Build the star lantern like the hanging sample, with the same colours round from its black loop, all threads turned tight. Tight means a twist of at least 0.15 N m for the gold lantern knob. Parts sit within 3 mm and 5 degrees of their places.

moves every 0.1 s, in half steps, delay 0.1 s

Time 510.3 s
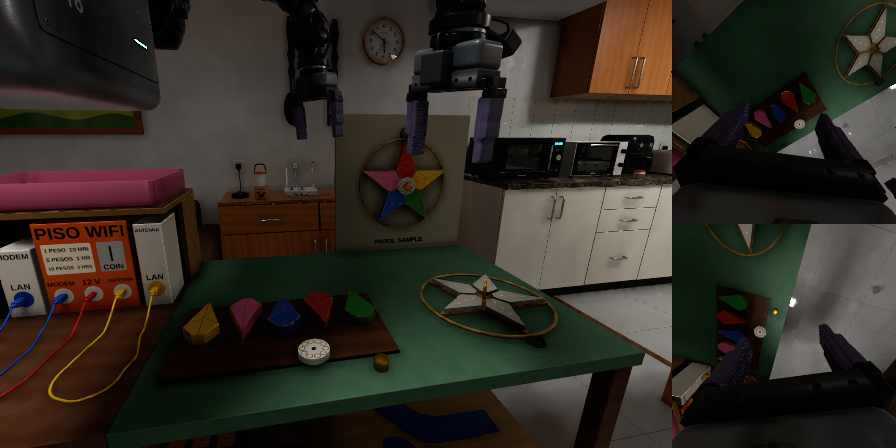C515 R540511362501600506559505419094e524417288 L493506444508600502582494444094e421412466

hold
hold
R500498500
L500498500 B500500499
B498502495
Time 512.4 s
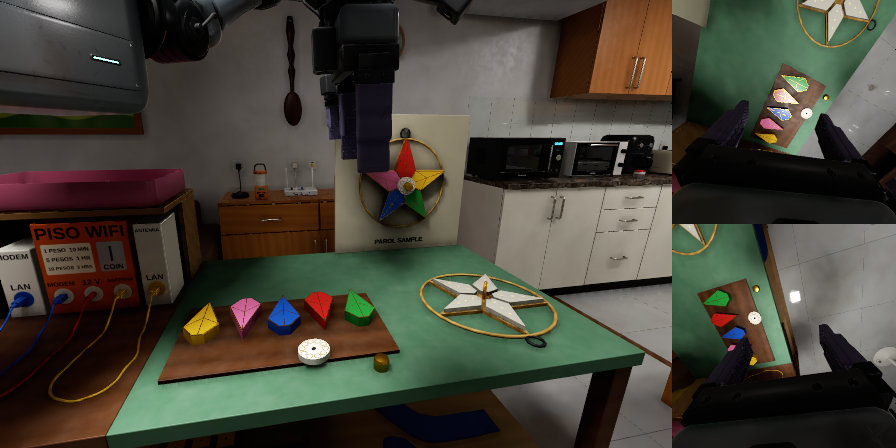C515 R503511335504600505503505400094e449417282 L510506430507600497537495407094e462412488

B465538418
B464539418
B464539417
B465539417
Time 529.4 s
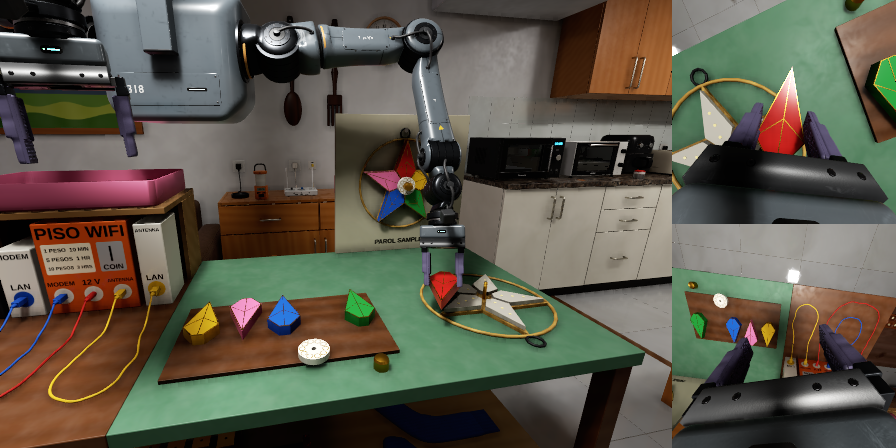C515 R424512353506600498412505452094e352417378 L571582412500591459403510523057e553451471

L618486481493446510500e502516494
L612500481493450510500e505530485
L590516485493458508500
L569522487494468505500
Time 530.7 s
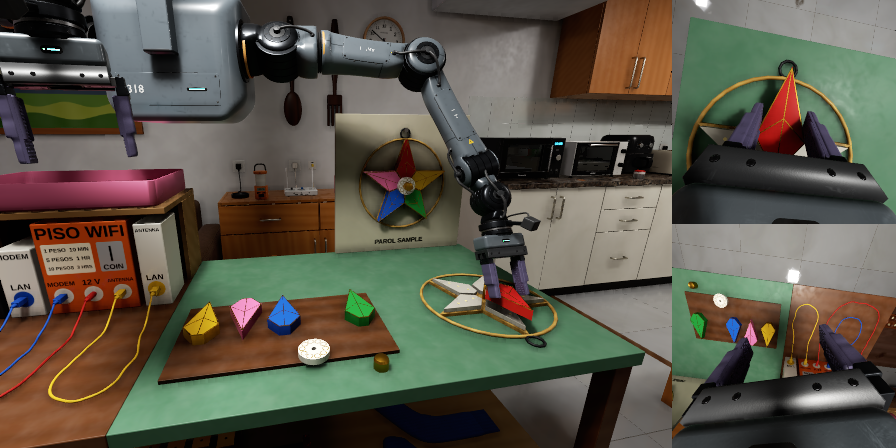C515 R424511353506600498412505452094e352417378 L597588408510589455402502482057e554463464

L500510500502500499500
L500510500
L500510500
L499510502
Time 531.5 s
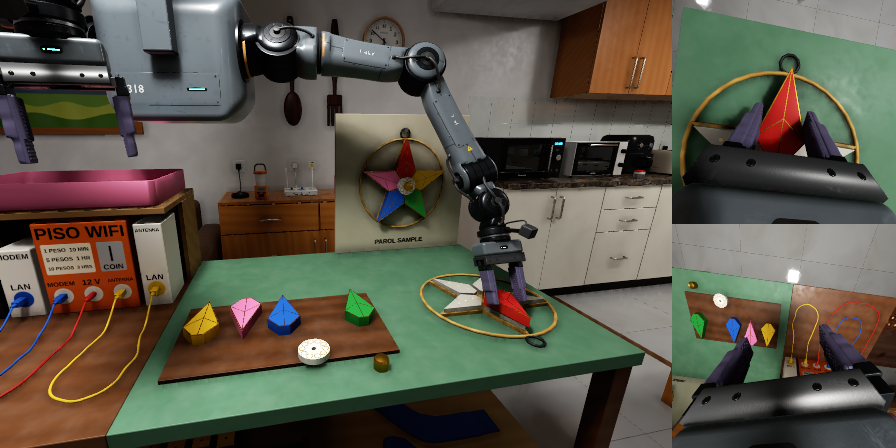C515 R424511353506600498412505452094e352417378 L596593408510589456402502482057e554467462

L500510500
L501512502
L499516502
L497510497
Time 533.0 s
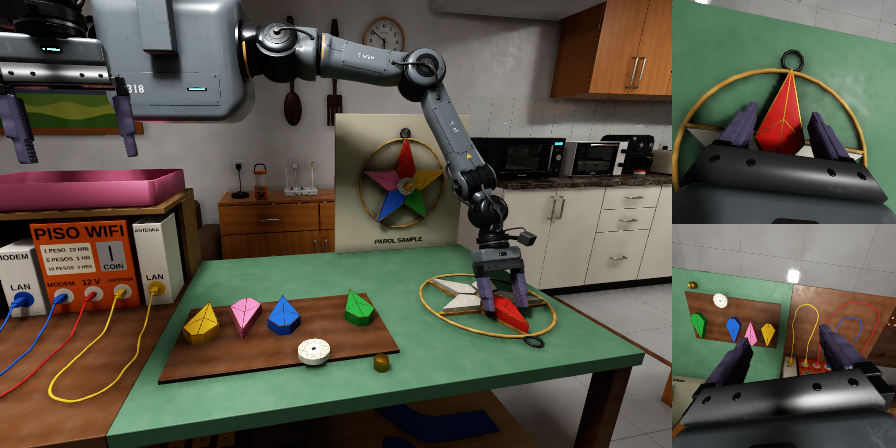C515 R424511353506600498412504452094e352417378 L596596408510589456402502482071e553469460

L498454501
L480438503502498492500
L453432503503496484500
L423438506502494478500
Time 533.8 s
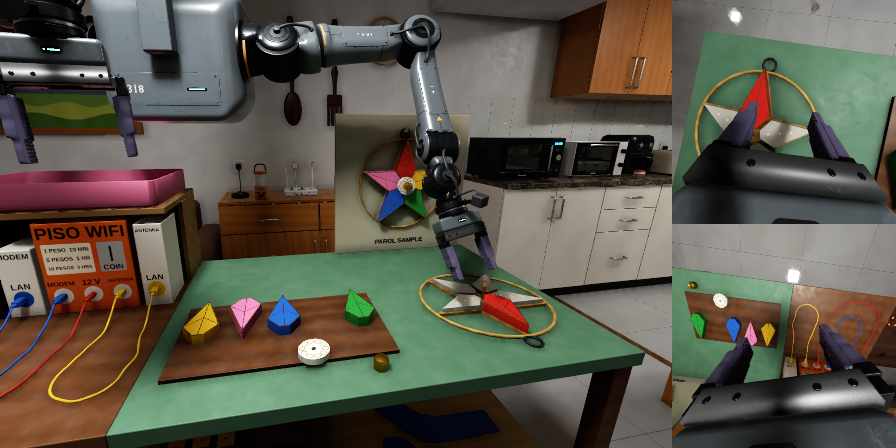C515 R424511353506600498412505452094e352417378 L568574410533585459406524476076e552447475

L372492508494502505500
L370502510495504515500
L369510507495506524500
L373516506495506526500
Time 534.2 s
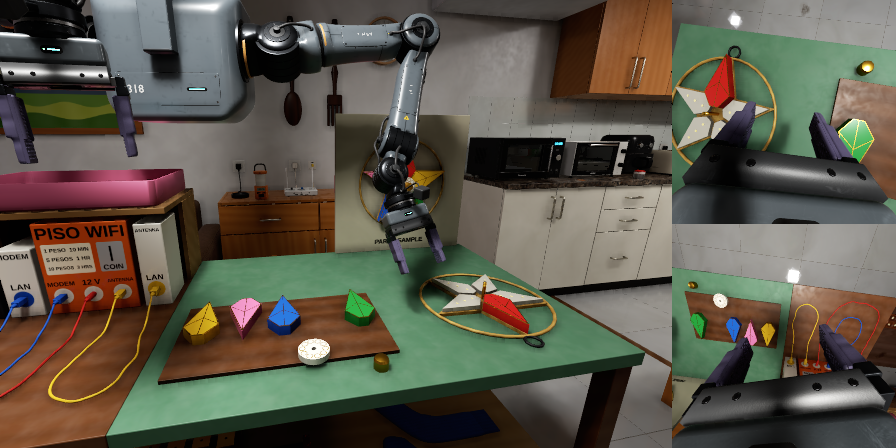C515 R424511353506600498412504452094e352417378 L539574411524586455404515477076e553449474

L381522509495506524500
L400528506497504518500
L423532506499502512500
L451534502500502506500
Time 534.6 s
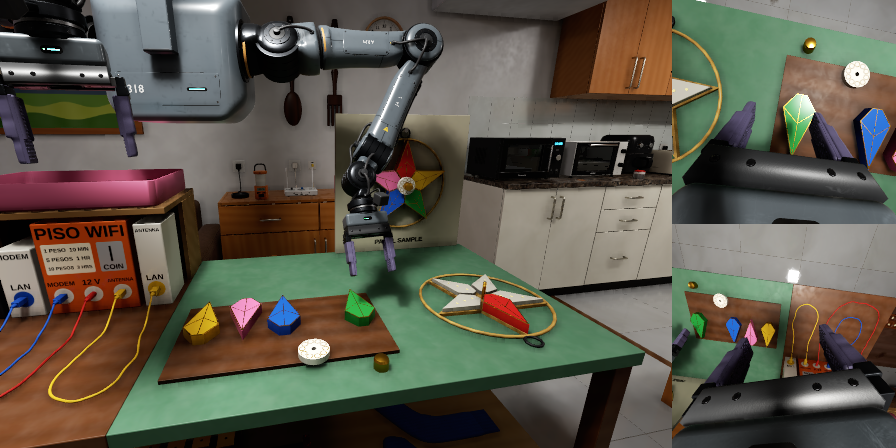C515 R424511353506600498412504452094e352417378 L519579413511587452402501480076e554458468

L479534502
L496524501
L500512500
hold
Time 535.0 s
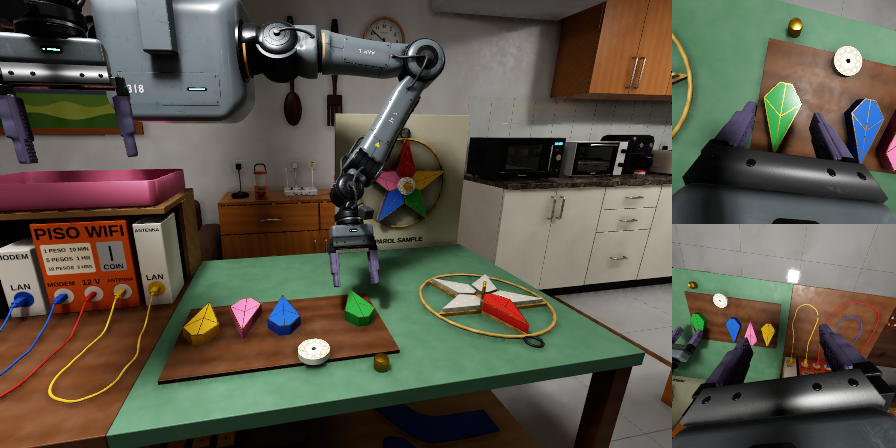C515 R424511353506600498412504452094e352417378 L514585413509588453402500480076e554464465

hold
L500500500
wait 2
L500520500
L501538502
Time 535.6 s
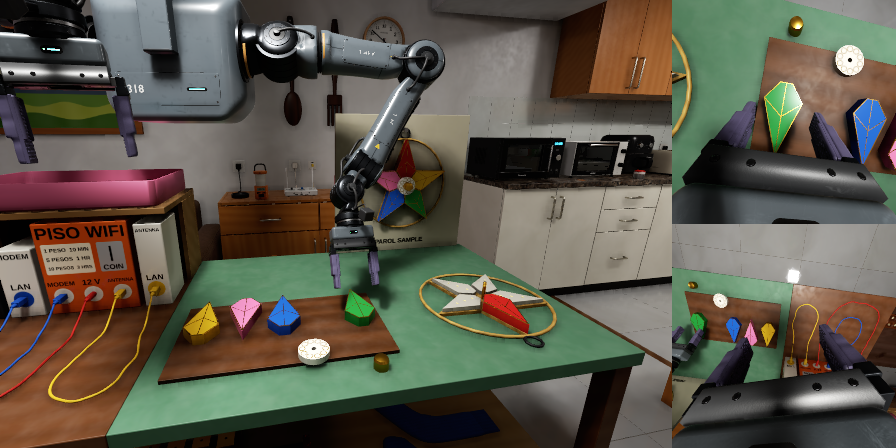C515 R424511353506600498412505452094e352417378 L514587413510588453402500480076e554465464

L499548502
L500546500500500500496
L500538500
L499528502
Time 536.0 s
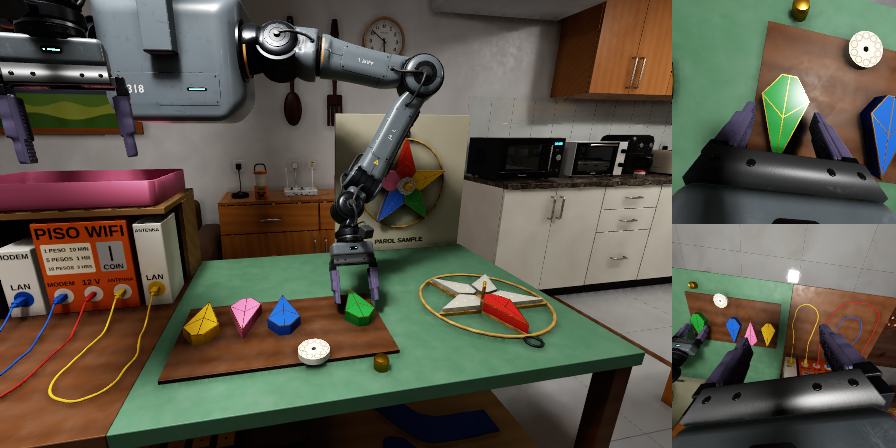C515 R424511353506600498412504452094e352417378 L514597413509588453402500480076e553473460

L499514502
L500504500
L502500499500500500496
hold
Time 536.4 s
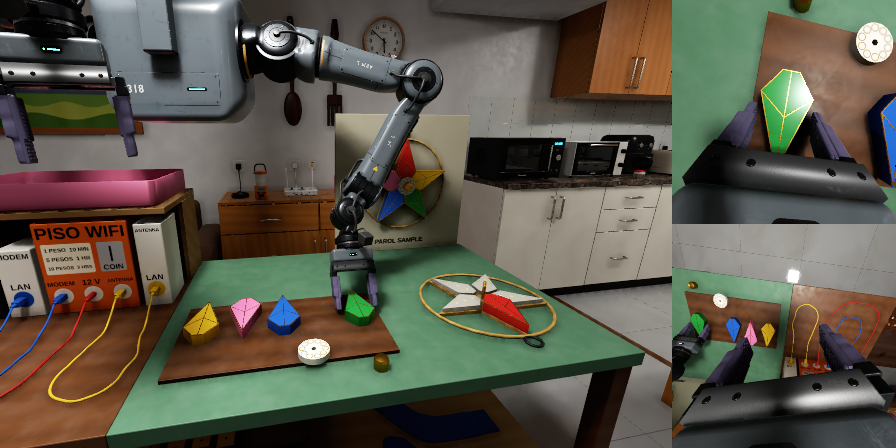C515 R424511353506600498412504452094e352417378 L514598413509588453402500480068e552475460

L500498500500500500496
hold
L500500500500500500496
hold
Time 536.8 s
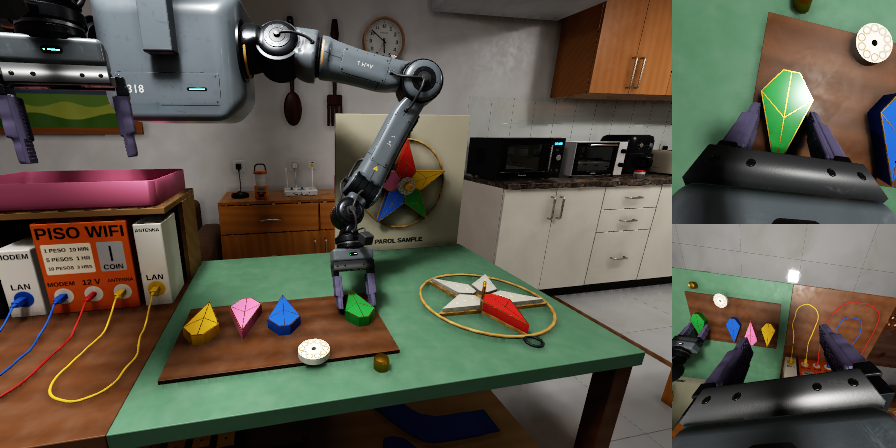C515 R424511353506600498412504452094e352417378 L514598413509588453402500480060e552475460

L500500500500500500496
hold
L500500500500500500496
hold
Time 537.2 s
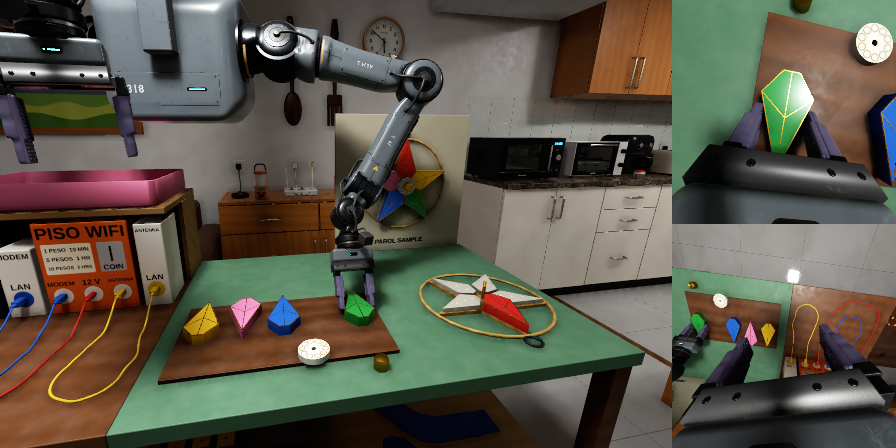C515 R424511353506600498412505452094e352417378 L514598413509588453402500480057e552475460

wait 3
L500476500
L506450502
L530438511501492496500
L556438523500484494500
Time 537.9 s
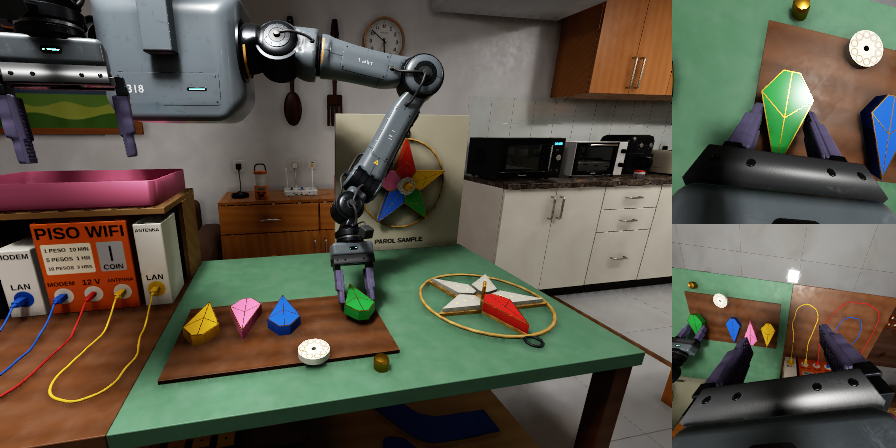C515 R424511353506600498412505452094e352417378 L515591414510588453402500479057e554467464

L585448536500476492500
L608462544503468490500e498434541
L617476547503466490500e495446538
L619486550503466490500
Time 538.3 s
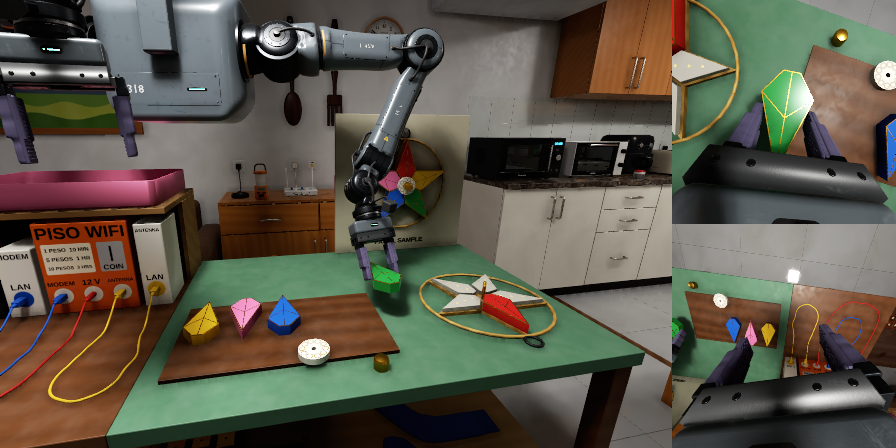C515 R424511353506600498412505452094e352417378 L539580424527587459410508457057e553452472

L621494550502466494500
L619502550500468500500
L611510547496472507500
L600518542493476510500
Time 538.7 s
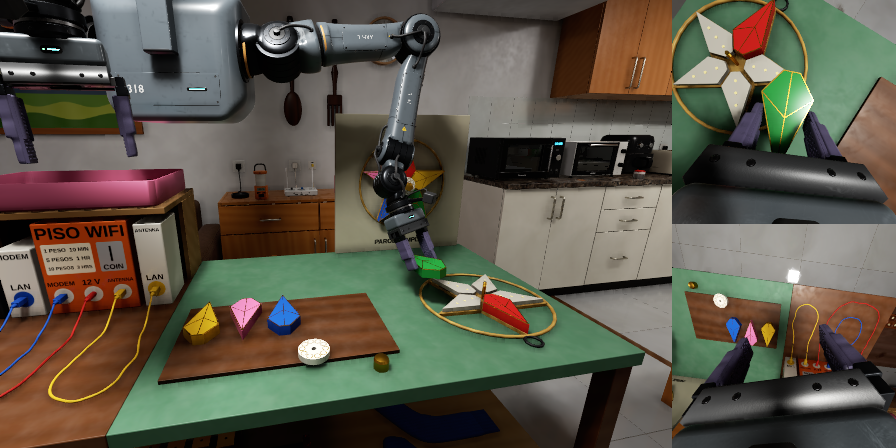C515 R424511353506600498412505452094e352417378 L564581435536587466423507437057e552446476

L580526534493480510500
L559532526495484509500
L535534517496492505500
L513532506
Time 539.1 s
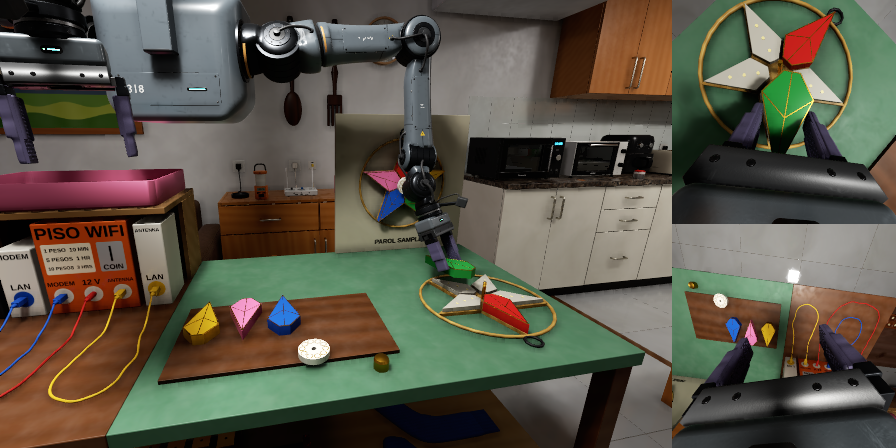C515 R424511353506600498412505452094e352417378 L578586441534588466430500428057e553451473

L502520501500498500500
L501508498
hold
L500502500
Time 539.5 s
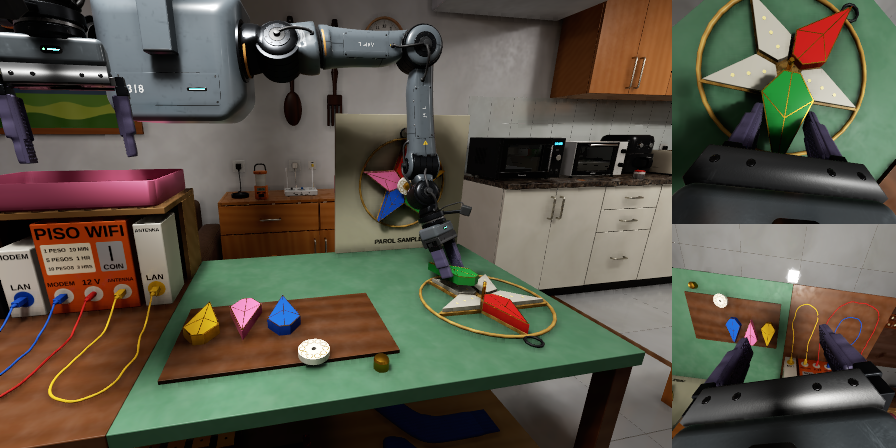C515 R424511353506600498412504452094e352417378 L579590441534588466431499428057e553453472

hold
hold
hold
L500502500
L501506502499500502500
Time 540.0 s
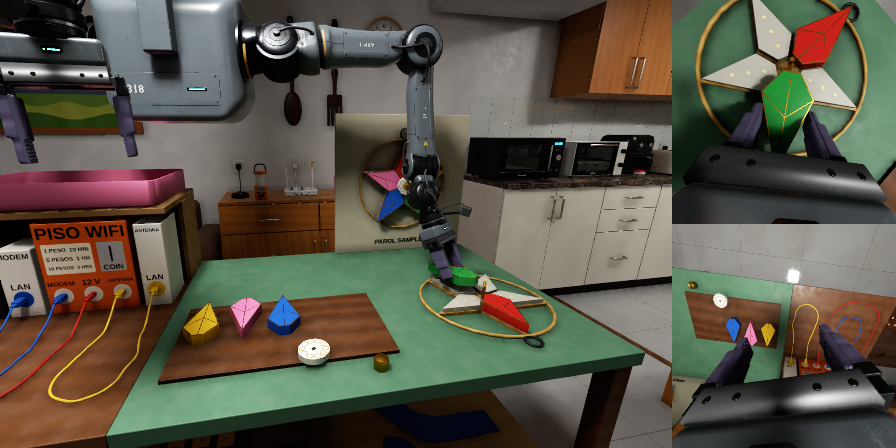C515 R424511353506600498412504452094e352417378 L579591441534588466431499428057e553454472

L501510502
L502512501
L500512500502500501500
L501510498
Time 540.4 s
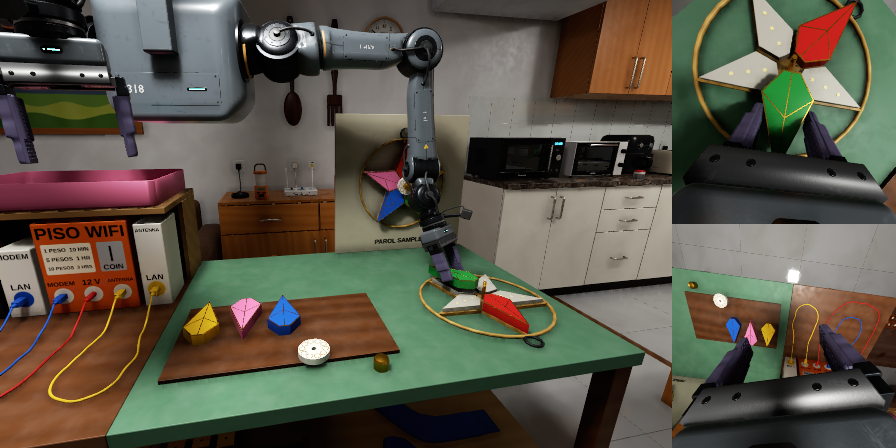C515 R424511353506600498412504452094e352417378 L579593442533588467431499428057e554456471

L503508497
L503510497
L502512501
L500512500
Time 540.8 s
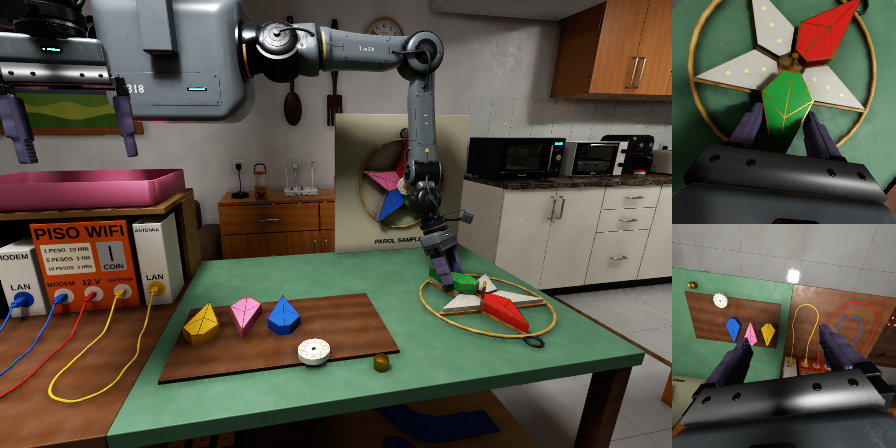C515 R424511353506600498412504452094e352417378 L579596441533588467431499428057e554458469

L500510500
L500510500
L499510502
L498508501
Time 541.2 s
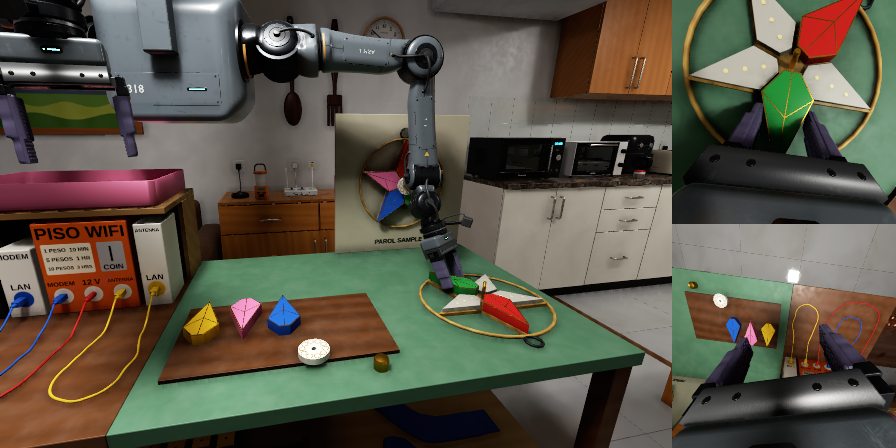C515 R424511353506600498412504452094e352417378 L579598441533588467431499428057e554460468

L500504500
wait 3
L500502500500500500514
hold
hold
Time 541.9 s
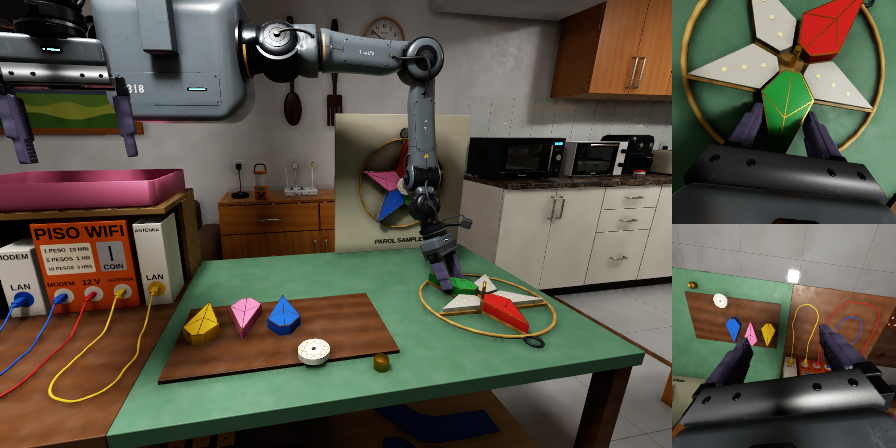C515 R424511353506600498412505452094e352417378 L579598441534588467431499428060e554461468

hold
hold
hold
L500486500
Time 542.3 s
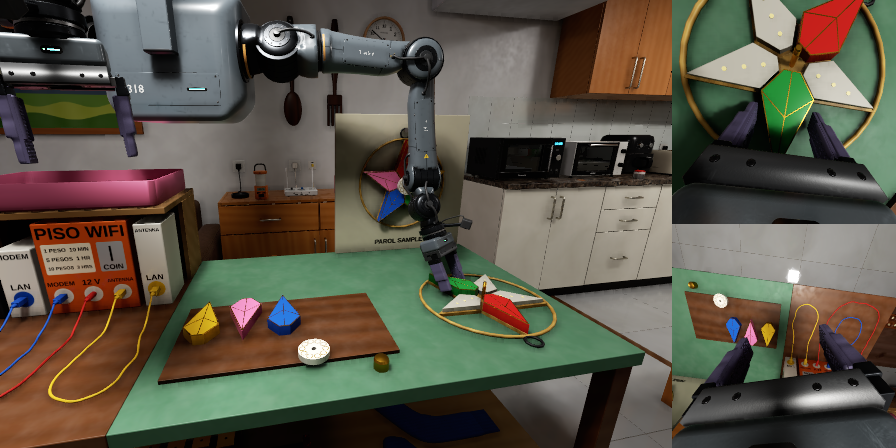C515 R424511353506600498412504452094e352417378 L579598441533588467431499428071e554461468

L500462500
L487440496503502497500
L464430489509504490500e493436539
L438434477513506483500e491448539
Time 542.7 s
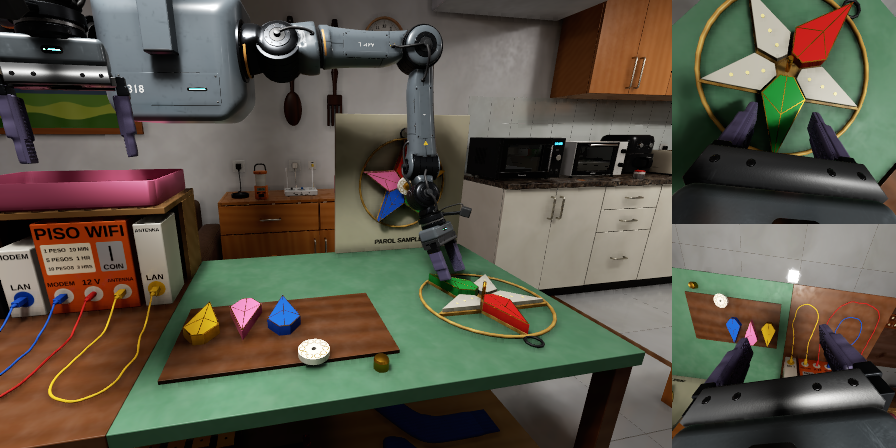C515 R424511353506600498412505452094e352417378 L574585439538588470430506429071e553450474

L413442470517508478500
L396454463516512480497
L387466458512516487500
L383476459509518498500
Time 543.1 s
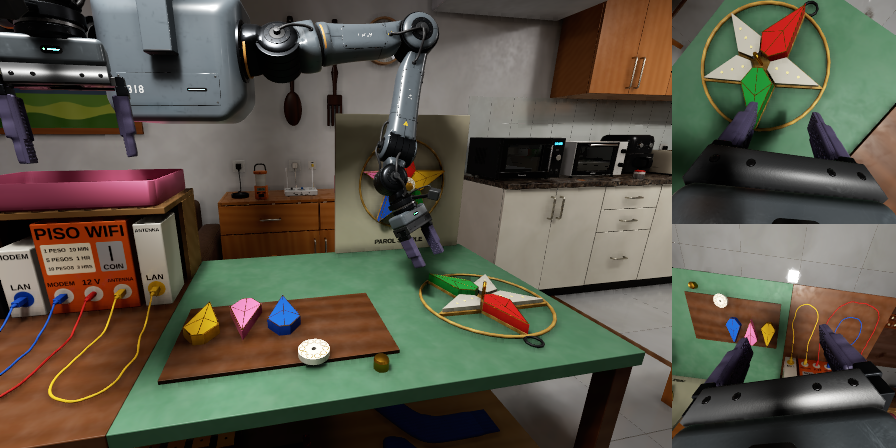C515 R424511353506600498412504452094e352417378 L554576432546586476426521437068e552447476

L377486457507520511500
L375494457510520522500
L373500458513522527500
L374502461515522525500
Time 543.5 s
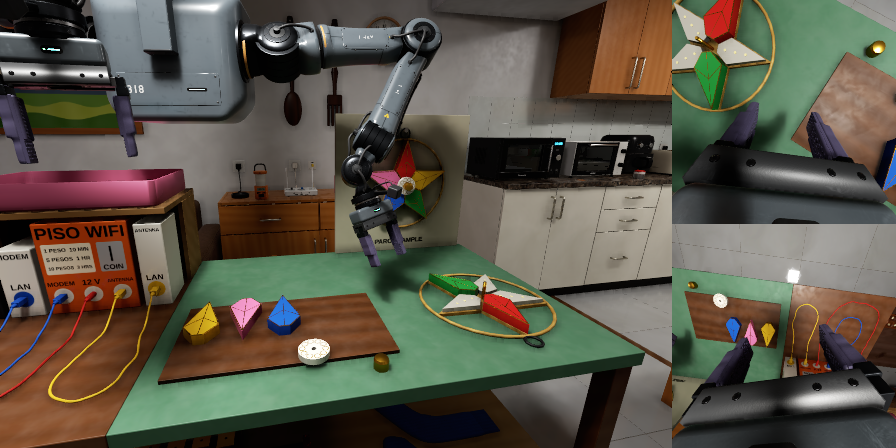C515 R424511353506600498412504452094e352417378 L523574421527593477413513453068e554453471

L373506463518520524500
L376508461519520520500
L378512462520520516500
L382516463518520516500e466590383
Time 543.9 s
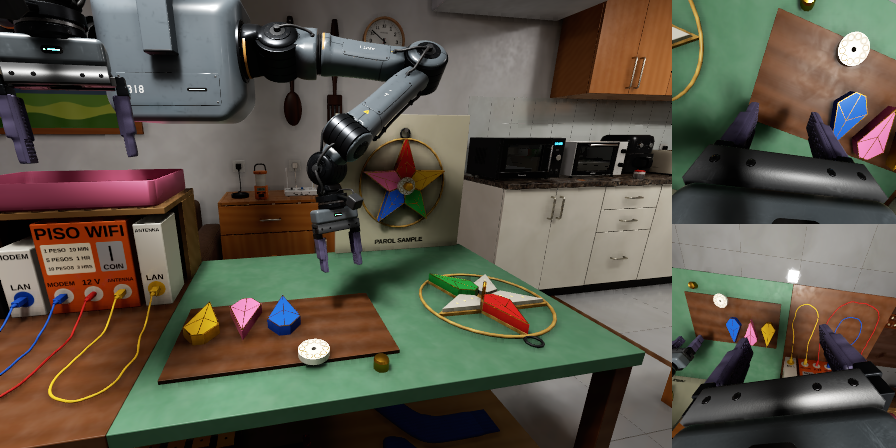C515 R424511353506600498412504452094e352417378 L499575413511598485406506467068e553472452

L385520466517518513500e456576381
L402526471517516511500e451566398
L421532479516512509500
L450536487513508506500
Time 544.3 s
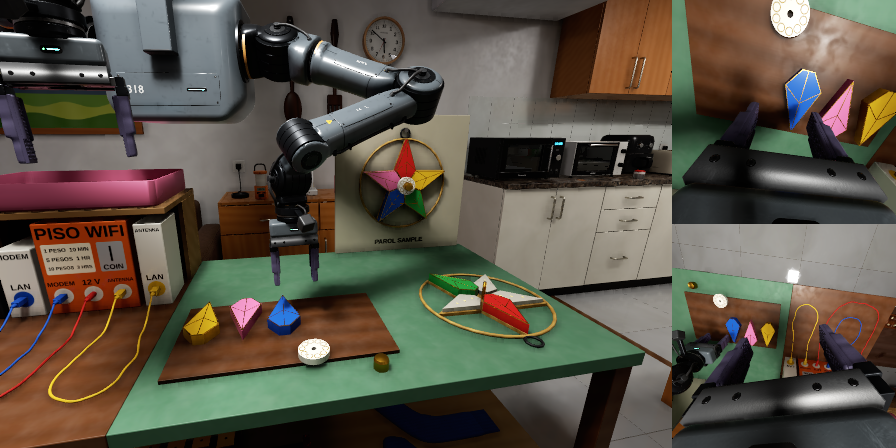C515 R424511353506600498412504452094e352417378 L477581406501600497402500479068e543487430

L475536493
L492528498502502501500
L498514501
L500506500
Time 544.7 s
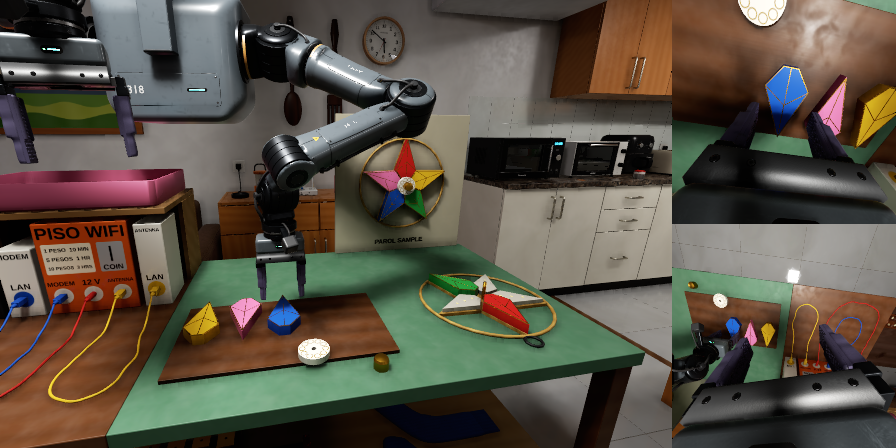C515 R424511353506600498412504452094e352417378 L474587405500600500402500481068e540491427

L502502501
hold
hold
hold
L500518500
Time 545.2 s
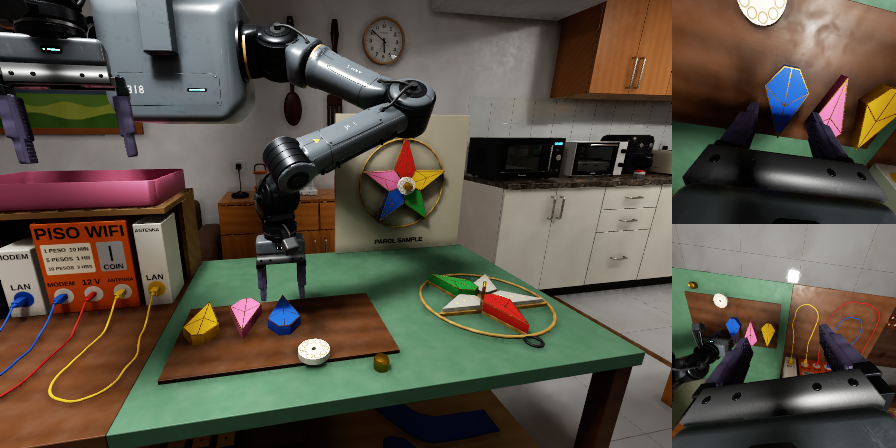C515 R424511353506600498412505452094e352417378 L474587406500600500402500481068e540491427

L500538500
L499546502
L499546502500500500497
L500538500
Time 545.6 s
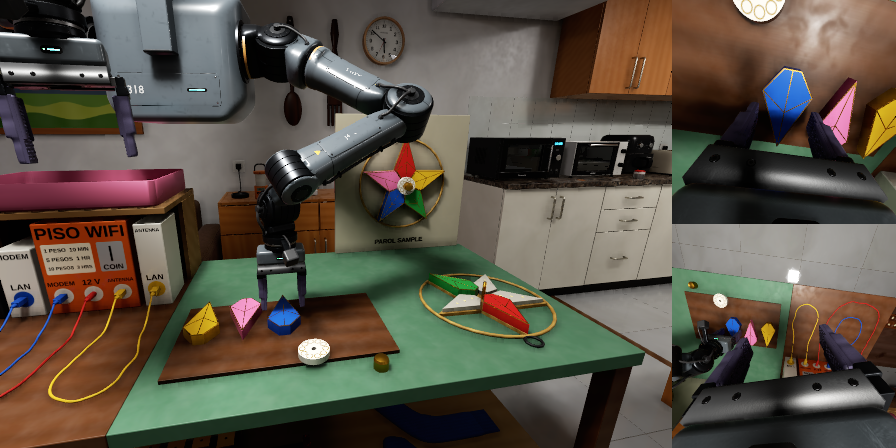C515 R424511353506600498412504452094e352417378 L474596406500600500402500481068e538495428

L500526500
L502512499
hold
L500500500
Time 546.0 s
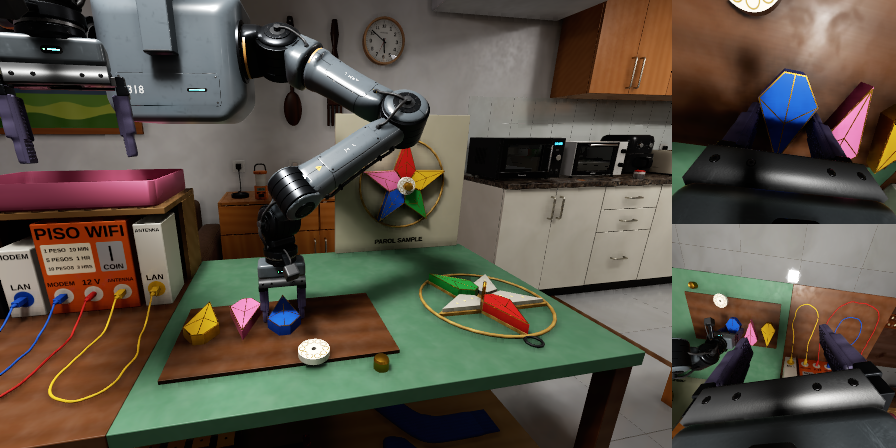C515 R424511353506600498412504452094e352417378 L474600406500600500402500481065e537496428

L500500500500500500496
hold
L500500500500500500496
hold
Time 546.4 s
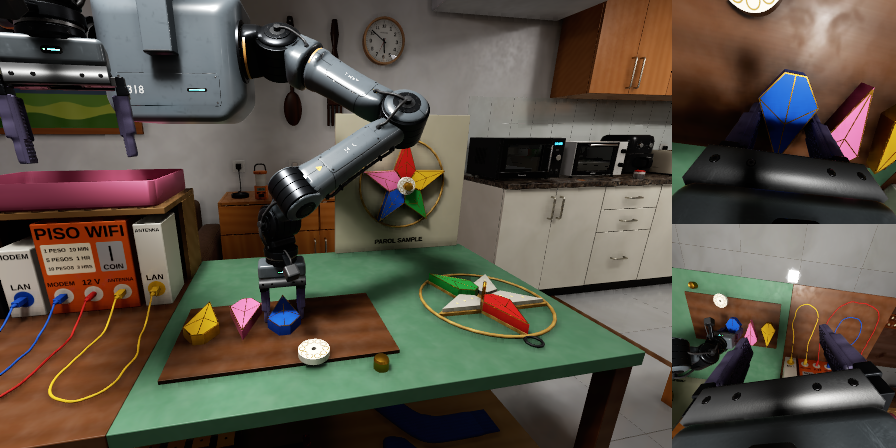C515 R424511353506600498412505452094e352417378 L474600406500600500402500481059e537496428

L500500500500500500496
hold
hold
hold
L500474500
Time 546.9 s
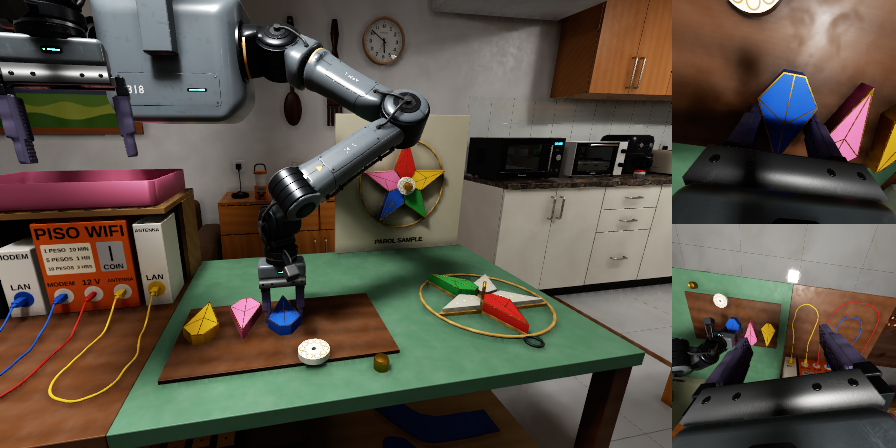C515 R424511353506600498412504452094e352417378 L474600406500600500402500481058e537496428

L504448501
L524432505494504498500
L549428512488508497500
L580436519487512494500
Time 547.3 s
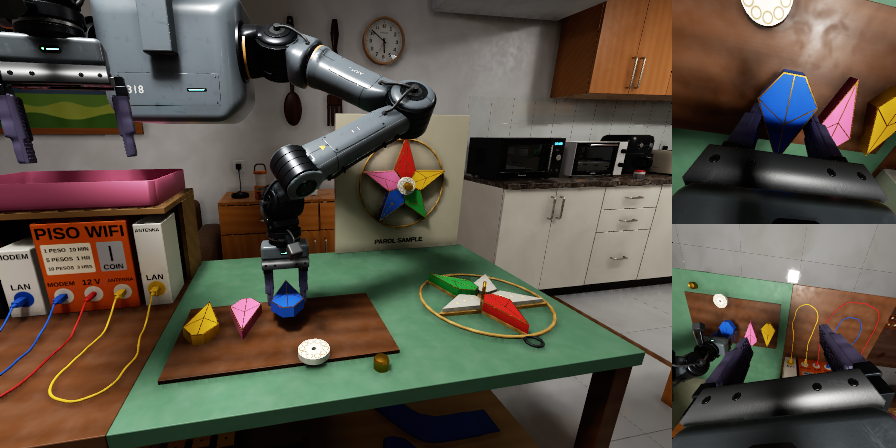C515 R424511353506600498412505452094e352417378 L482584408502600494401501485058e544488433

L603448526488514490500
L614460531491516487500
L619470533494516486500
L622478532494516484500
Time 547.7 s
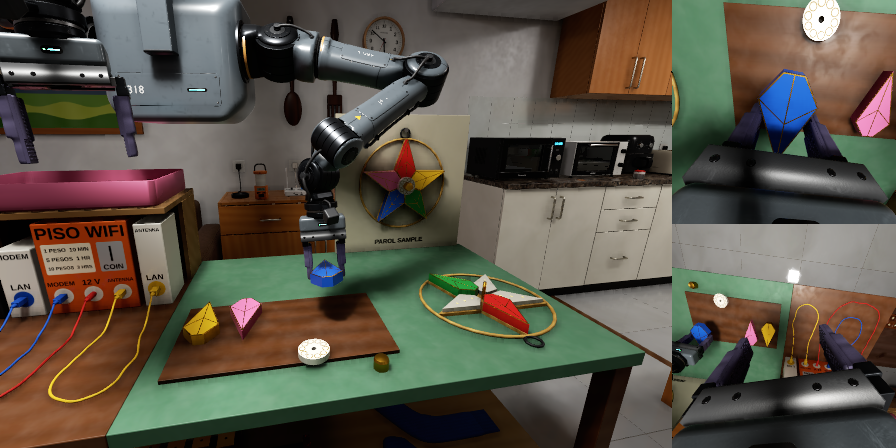C515 R424511353506600498412505452094e352417378 L504577414509599488401509495058e553468455

L623482534496516478500
L625484535496516472500
L628486534495516467500
L630486534499514462500e492452548
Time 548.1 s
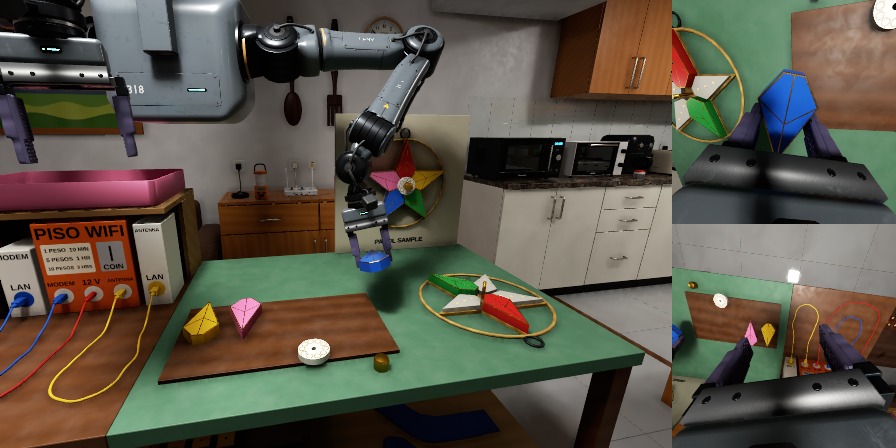C515 R424511353506600498412505452094e352417378 L535573423531594483406532508058e553452471

L628486534500514458500e493468539
L626490533505514462500e493472523
L625496537510512472500e494476513
L620506538517512491500e494478513
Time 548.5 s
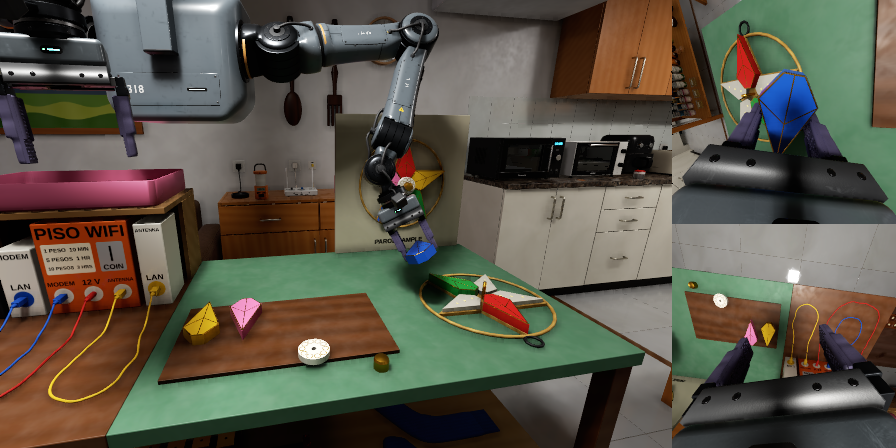C515 R424512353506600498412505452094e352418378 L560571430550585483417552517058e552445477

L616514538522514511500e495478511
L612524537523514528500e498494506
L605532539524514538500
L594538536521514544500
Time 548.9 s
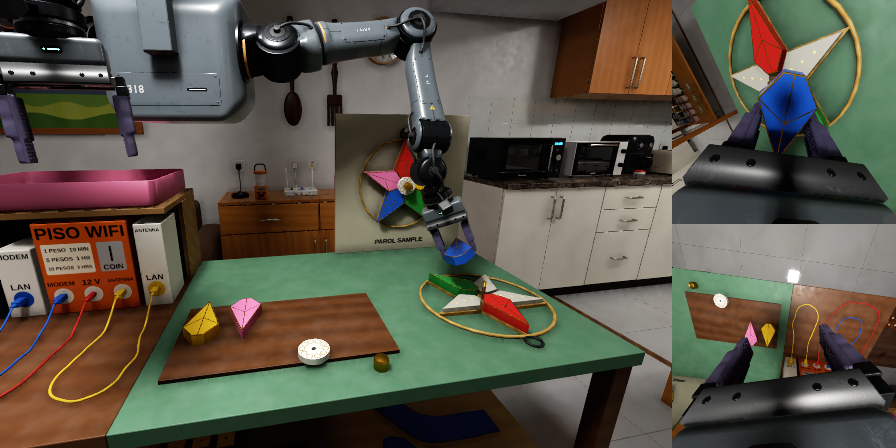C515 R424511353506600498412505452094e352417378 L585577439533594494412533534058e552444478

L584542533516514546500
L566546524509510540500
L547548518506506531500
L526544510503504518500
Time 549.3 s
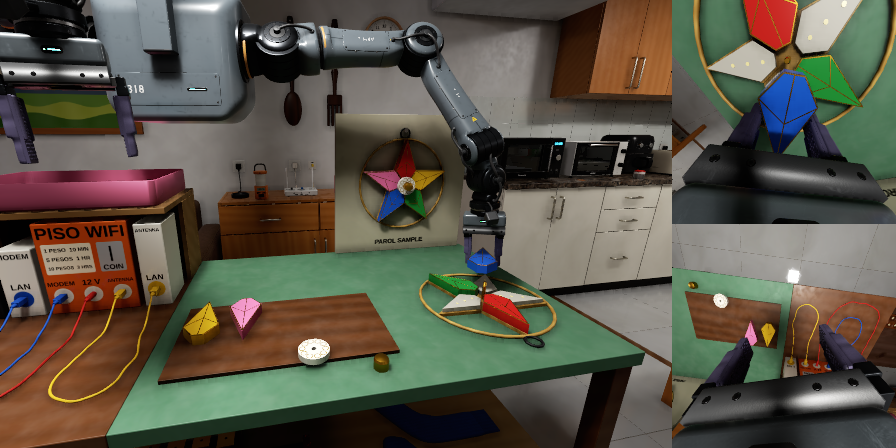C515 R424511353506600498412504452094e352417378 L599587445503600500410502543058e554458467

L512534503500502506500
L504522501
L502510501500500500500
L502502501
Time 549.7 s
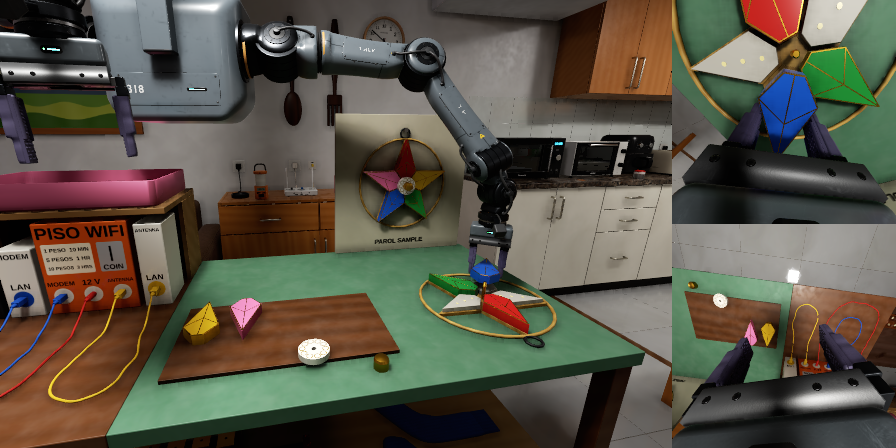C515 R424511353506600498412504452094e352417378 L601592446499600500410499544058e554464464

hold
hold
L500502500
L502506501
L504510501501500498500
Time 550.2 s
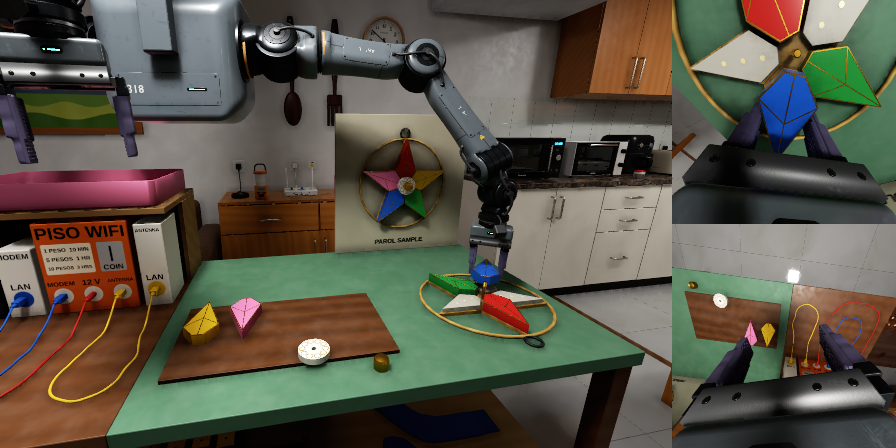C515 R424511353506600498412504452094e352417378 L601593446499600500410499544058e554464463

L502512501
L502512501
L500510500
L499510498
